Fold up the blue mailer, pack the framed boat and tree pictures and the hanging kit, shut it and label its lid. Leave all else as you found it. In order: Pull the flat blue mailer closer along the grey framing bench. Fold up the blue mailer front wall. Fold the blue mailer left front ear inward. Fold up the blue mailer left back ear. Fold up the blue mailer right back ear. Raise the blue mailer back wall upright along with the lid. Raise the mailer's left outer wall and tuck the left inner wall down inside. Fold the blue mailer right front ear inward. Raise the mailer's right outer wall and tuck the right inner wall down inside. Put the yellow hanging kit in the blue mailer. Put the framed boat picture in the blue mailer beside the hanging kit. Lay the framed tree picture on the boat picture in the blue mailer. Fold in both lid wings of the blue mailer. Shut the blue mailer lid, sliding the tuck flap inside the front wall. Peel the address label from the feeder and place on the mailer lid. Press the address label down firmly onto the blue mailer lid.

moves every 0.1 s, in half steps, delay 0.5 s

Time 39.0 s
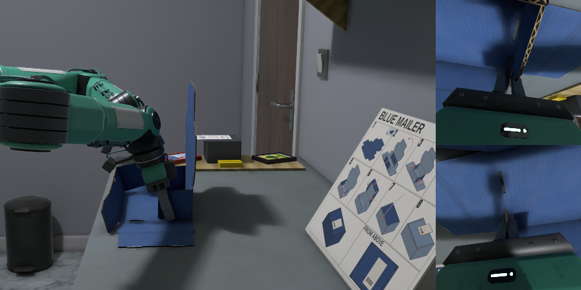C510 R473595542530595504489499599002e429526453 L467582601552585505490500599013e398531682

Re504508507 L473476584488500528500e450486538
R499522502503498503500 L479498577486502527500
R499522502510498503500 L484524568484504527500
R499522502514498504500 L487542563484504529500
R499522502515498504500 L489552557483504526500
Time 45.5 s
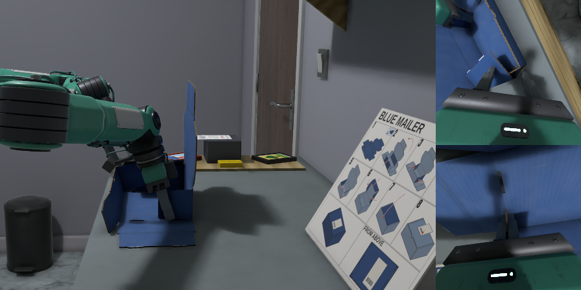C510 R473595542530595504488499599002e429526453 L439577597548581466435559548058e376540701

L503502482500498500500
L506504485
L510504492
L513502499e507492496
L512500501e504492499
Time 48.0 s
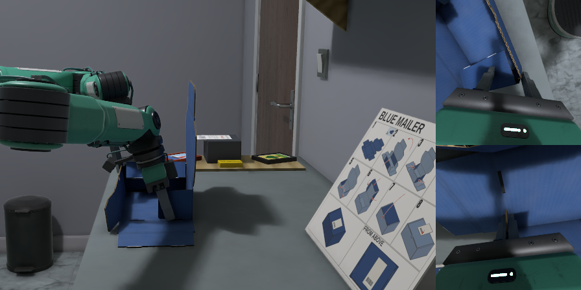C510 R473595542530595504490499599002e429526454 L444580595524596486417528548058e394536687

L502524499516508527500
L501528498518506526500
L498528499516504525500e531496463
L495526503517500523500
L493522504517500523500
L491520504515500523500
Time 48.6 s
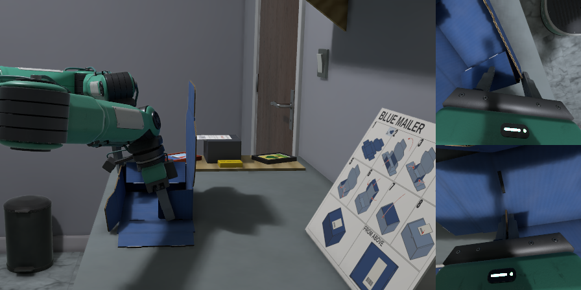C510 R473595542530595504490499599002e429526454 L444582595512599492417515554058e399535682

L495514503509500513500
L498508501
hold
hold
hold
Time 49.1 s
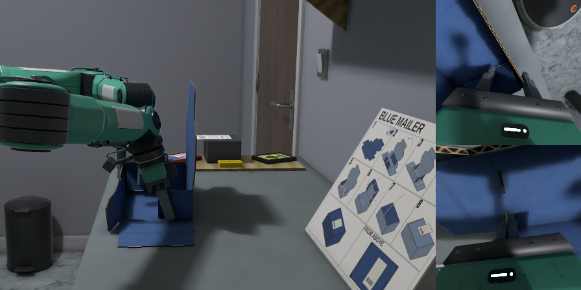C510 R473595542530595504490499599002e429526454 L443588596489599507418487556059e406535673

L497504503498514499478
L494502507497530497500
L494500509499530496500
L502504507505522497500
L502504507506518500497
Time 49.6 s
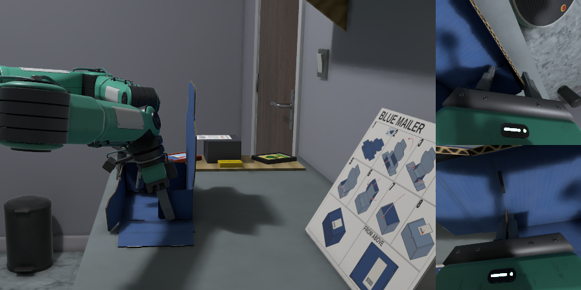C510 R473595542530595504490499599002e429526454 L443589596486599509418483555058e406535672

L502504507507518498500
L506504508507516496500
L509504506507516496500
L507504506
L505504503502502499500
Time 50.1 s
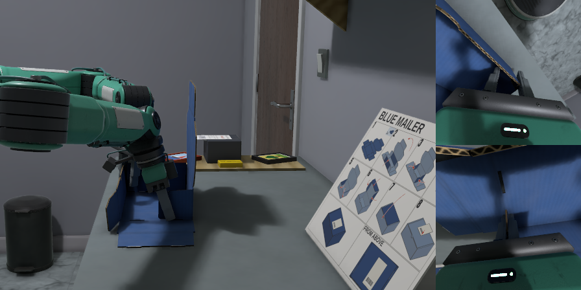C510 R473595542530595504490499599002e429526454 L442589597492599511432487573036e405534674

hold
hold
R500500500500500500500 L500500500500500500500
hold
hold
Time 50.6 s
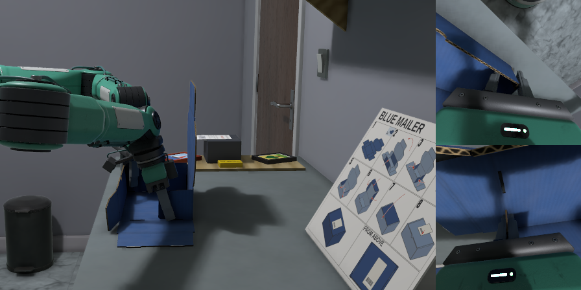C510 R473595542530595504490499600002e429526454 L442589598497599515442486580035e405533673

hold
hold
R498512501 L501502504502514499504
R498520501 L508504508505526495500
R498522499 L526506511509528490500
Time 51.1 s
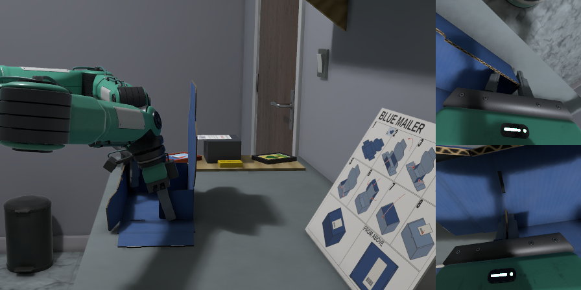C510 R473595542530595503491499600002e429526454 L443589598497599515442486580035e405533674

L542506511510526484500
L549506509508526477500
L554506506507526475500
L554504506507524475500
L554502506507524475500e500494500
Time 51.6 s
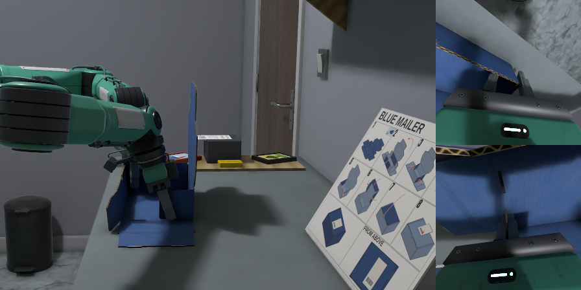C510 R473595542530595504491499600002e429526454 L445590599504598518455485588039e405533673

L554502506507524475500e499490502
L555502504507524475500
L555502504505524474500
L550500505505522474500
L532500504504514485500
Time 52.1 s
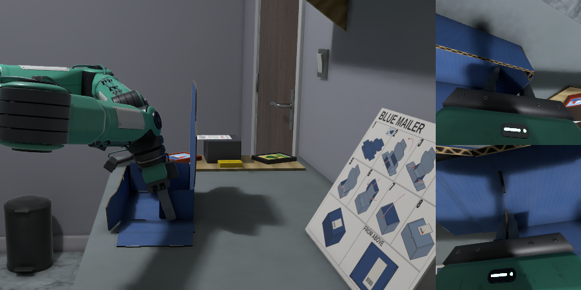C510 R474595542530595503492499600002e429526454 L459591601529593521474487596039e405531673

L514502504502504494500
hold
hold
hold
L509498506501502498461
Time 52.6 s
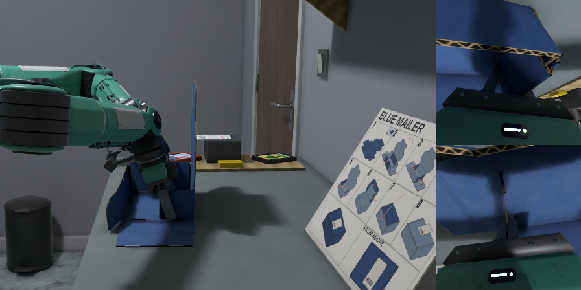C510 R474595542530595503492499600002e429527454 L471591601551585517492486599039e404531675

L512494509501504498500
L510494511496502499500
R496522501 L506498508494500498500
L506508508492496498500
L505504505488496499500
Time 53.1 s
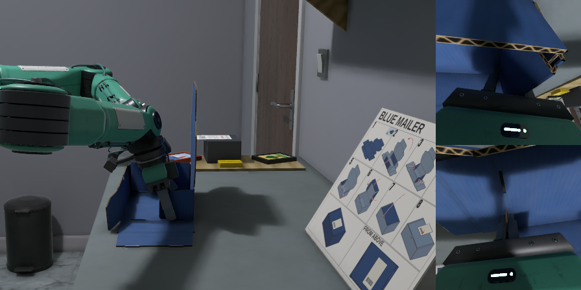C510 R474595542530595503492499600002e429527454 L472591601552584516492486599033e404531675

L505498503494496498500
L503492503498498499500
hold
L502494501
hold
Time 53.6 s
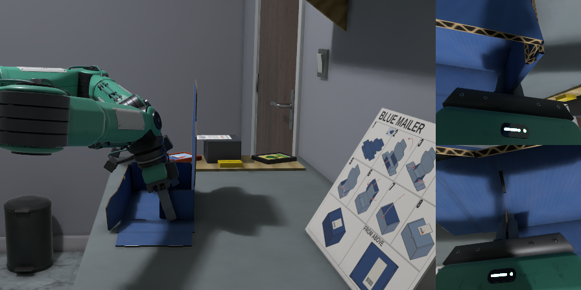C510 R474595542531595503493499600002e429527454 L473590602553585502494501600009e399534681

hold
hold
L503498505496498499509
L502502509498498499500
L503510511
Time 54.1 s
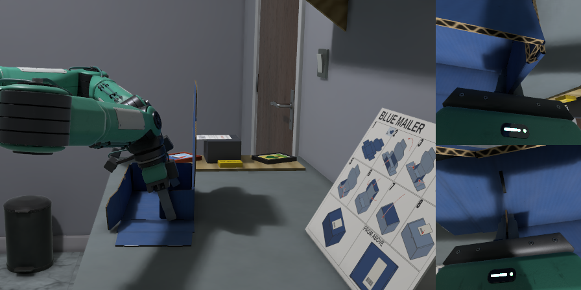C510 R474595542531595503493499600002e429527454 L473590602552585504494499600008e400533681

L503520513
L503530513
L503538513
L501538513501498502509
hold
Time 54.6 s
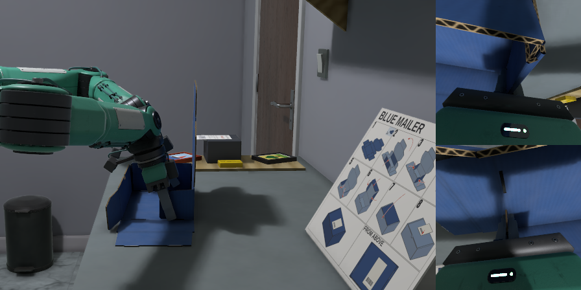C510 R474595542531595503493499600002e429527454 L473591602553585503494500600009e399534681

L503532513500498500500
hold
hold
hold
hold
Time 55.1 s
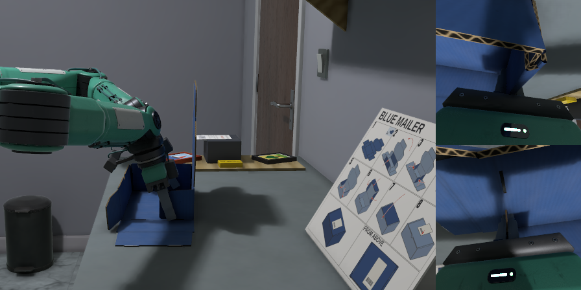C510 R474595542531595503493499600002e429527455 L473592602552585503495500600010e399535681

hold
hold
hold
L504532516501498498510
L504536518501498498504e495512505
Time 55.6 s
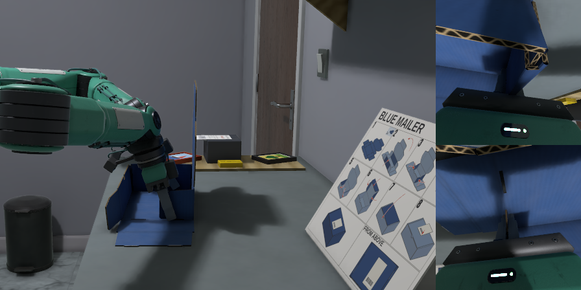C510 R474595542531595503493499600002e429527455 L473592602552585503494500600010e399535681

L504540518e495512505
L504544516
L505548514
L505552512
L506550508
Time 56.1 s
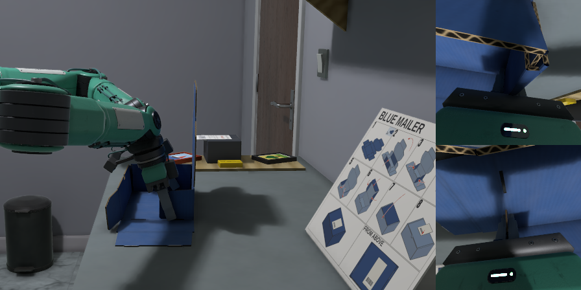C510 R474595542531595503493499600002e429527455 L472593603551586504493500600014e399535681

L507546506
L508526500
L507504496
L499488496
L487476494
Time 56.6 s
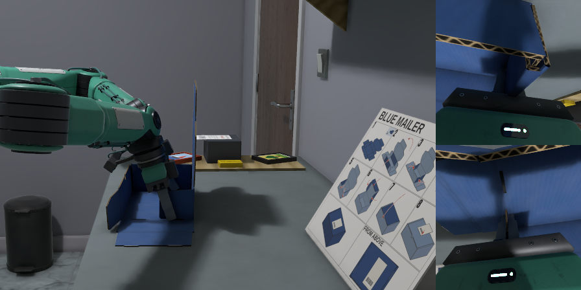C510 R474595542531595503493499600002e429527455 L472593603549587504493500600014e400535680

L486480496
L494490498
hold
hold
hold
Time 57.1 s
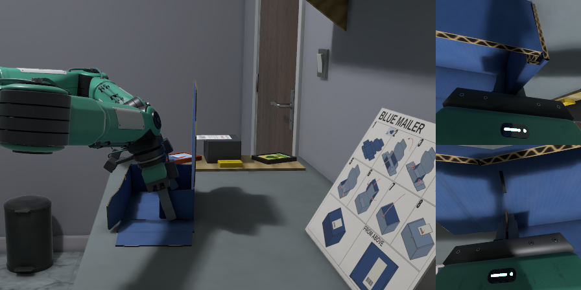C510 R474595542531595503492499600002e429527454 L470590602552586503493500600014e399534681

hold
L501502498
L502502499
L502502499
hold
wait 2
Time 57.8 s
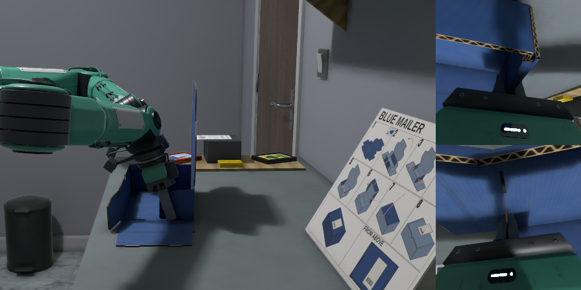C510 R474595542531595503492499600002e429527454 L470589602553585504493500600014e399534681

R497522497499496502511 L499500498500500500487
hold
hold
hold
R496512499
R496494499
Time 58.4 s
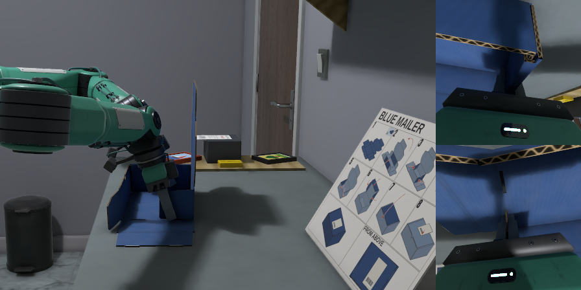C510 R474595542531595503492499600004e429527454 L471590602553585504493500600013e399534681

R490462497499500504500
R482424499498502508500
R471410500499502512500
R462412502498504514500
R448430501499504512500
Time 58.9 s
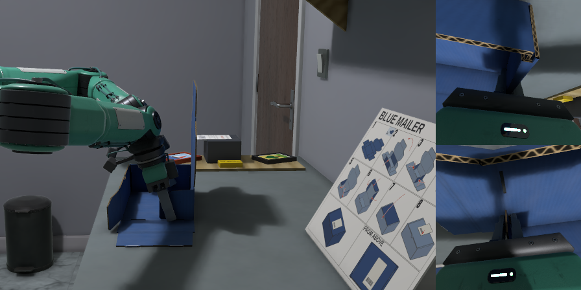C510 R473595542530595503491499600013e429527454 L471590602553585504493500600009e399534681

R423456500499500510500
R409476498499500512500
R402484501498500514500e495486495
R401496505498500516500 Le503496497
R400508508499500520500
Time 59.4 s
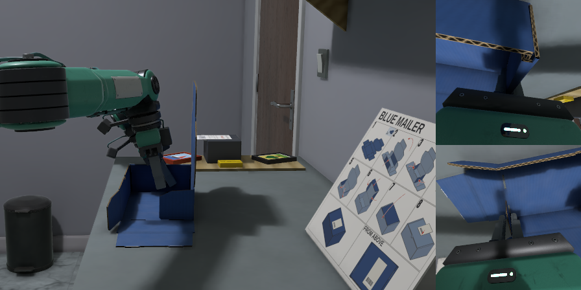C510 R465573542520598502493500600013e428516453 L471590601553585503493500600009e399534681

R415530506499500520500
R449558499499500512500
R475582493500500506500
R493590488
R502578478
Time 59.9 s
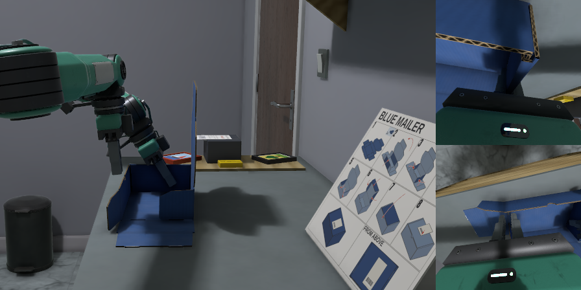C510 R436571543505600500493500600013e427514451 L471590601553585503493500600009e399533681

R511552459e484522467
R527524445
R545508440
R559500450
R568498471
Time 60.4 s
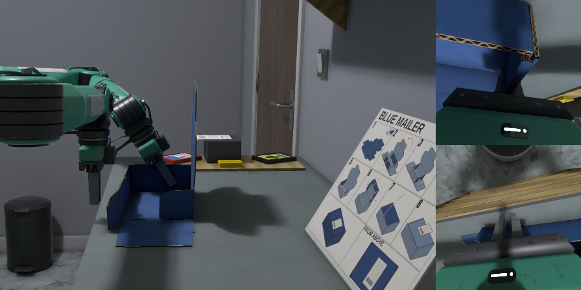C510 R432590540500600500493500600013e427526449 L471590601553585503493500600009e399533681

R569498498498500499500
R565498520
R556498540
R542498561
R524498571
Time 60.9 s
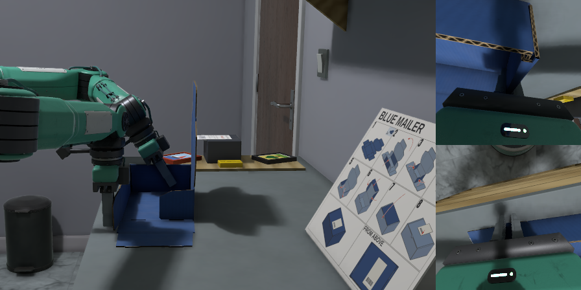C510 R445594527500600501493499600013e421527439 L471590601553585504493500600009e399533681

R505498568e527496563
R486498560
R469498554
R457498544
R455498529
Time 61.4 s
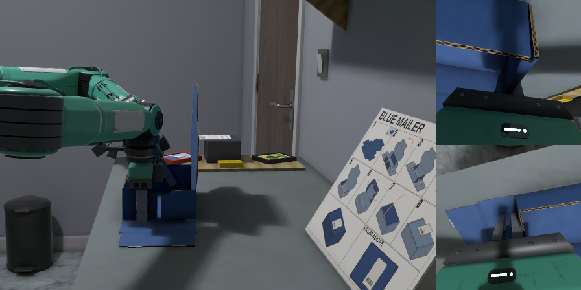C510 R459594541500600500493500600013e429527453 L471590601553585504493500600009e399533681

R465500515
R480500505
hold
hold
hold
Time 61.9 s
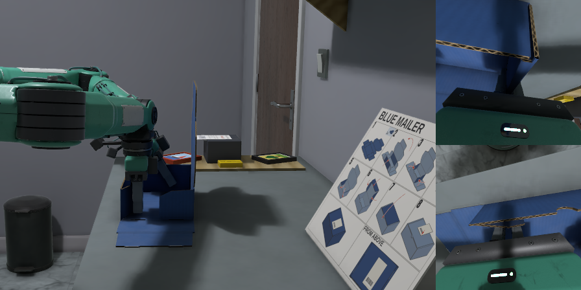C510 R451594553500600500493500600013e432527464 L471590601553585503494500600009e399533681

R528492481500500500487
R556480461
R552466444
R530454436
R519446429504500501500
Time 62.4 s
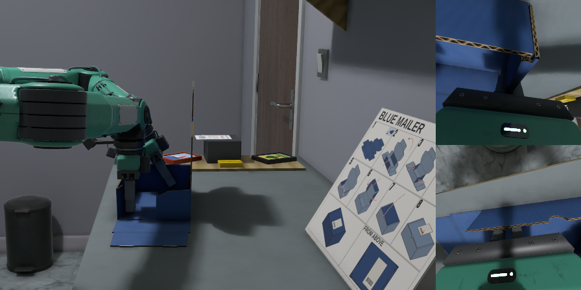C510 R449594554501600500493500600013e433527464 L470590601553585503496500600009e399533682

R516444426506500500500
R517450422506500500500
R519454422508500502500e465486439
R523458421508500502500e464486443
R523462421508500500500
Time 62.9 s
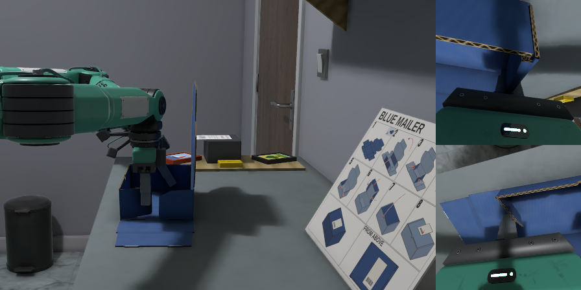C510 R461582537500600502493498600000e428523452 L471590601553585503493500600009e399533681

R521482423510500501500 L499500502494500498500
R518506424512500501500 L499498504490500499500
R518530426514500502500 L499498504486500498500
R513548435515500500500 L499498504486500498500
R506564462513500499500 L499498504486500498500
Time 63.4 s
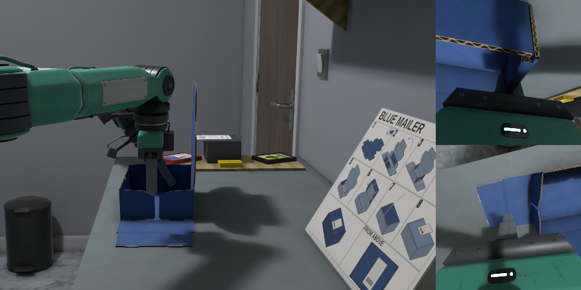C510 R466572517500600509493491599000e417519434 L471590601553585503493500600009e399533681

R501570490510500501500 L499498504488500499500
R498550508506500502500 L499498504492500500500
R498526514506500500500e503508503
R497504520513500499500
R496486522518500501500 L496498499
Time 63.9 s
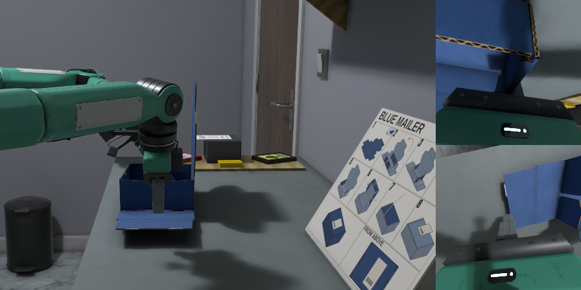C510 R471584499499597523493477597000e406528421 L471590602554584493493513599009e395536686

R495470526524502496500 L497498497508500500500
R499460529526506488500 L497500495516500500500e523486477
R498456532525508484500 L498500493518500501500
R498456537521508485500 L500500494518500501500
R500460539516508488500
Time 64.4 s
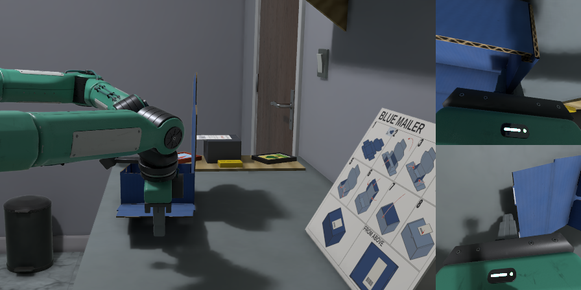C510 R470588503498594533493467594000e406531420 L471590602554584491493515599009e394537687

R502462540511506489500
R501476527506504493500 L498500501
R499490512503500497500
hold
R498498499500500500500
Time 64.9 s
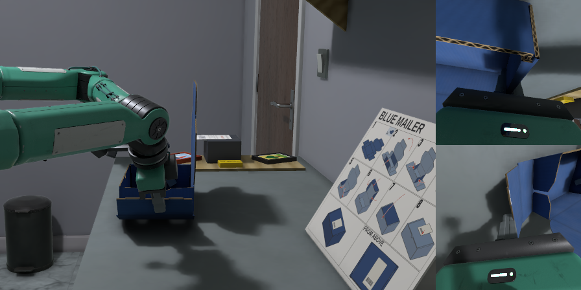C510 R471577511512585551494449586000e401531416 L471590601553585503493500600009e399533682

R499496502501502498536
R510488517505506491500
R518480534509512484500
R522474549508514479500 L498500499500502500500
R523472560507512481500
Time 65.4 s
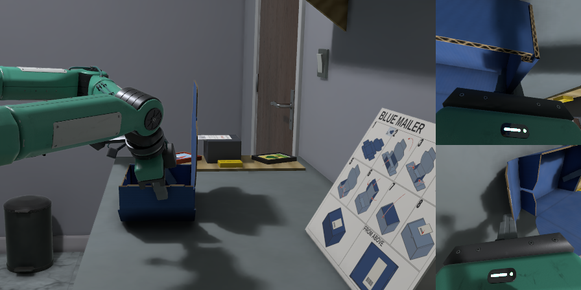C510 R471574515516583553494447585000e401531416 L471590601553585504493500600009e399533681

R520478565508510486500
R513484566509506490500
R505494568507504496500e536498537
R498506562506502500500
R496522547
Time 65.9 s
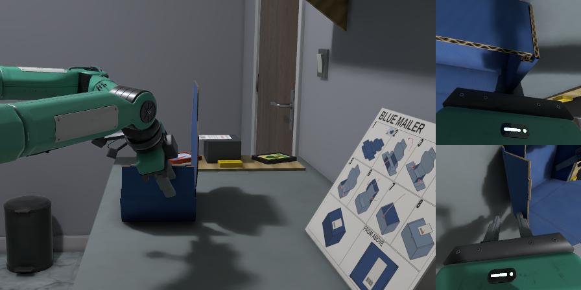C510 R477568526533576556494442582036e405531419 L471590601553585504492500600009e399533681

R496536532
R495544519494500498500
R497546512486500498500
R498540506476500498500
R497536505470502496500
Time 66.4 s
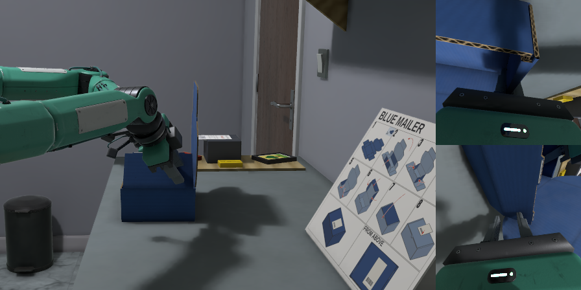C510 R478569541537572559494438578036e413532428 L471590601553585504493500600009e399533681

R497532505467504493500
R498528506469504492500
R497518503481502495500
R498512501
hold
